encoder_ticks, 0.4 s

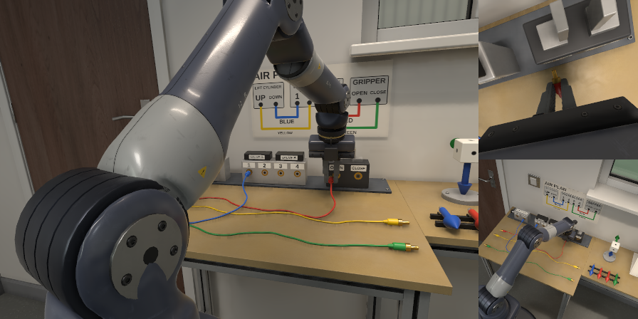R joints 18 56 57 5 55 -20, 668 -182 52, 24 0 -97, -1 -100 0, 13. Torso joints 438. Camera -122 -190 318, 91 31 -25, 31 -95 -6
2254,2680,2692,2104,2672,1821,13,438

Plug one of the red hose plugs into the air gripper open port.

2261,2688,2675,2107,2683,1808,0,438
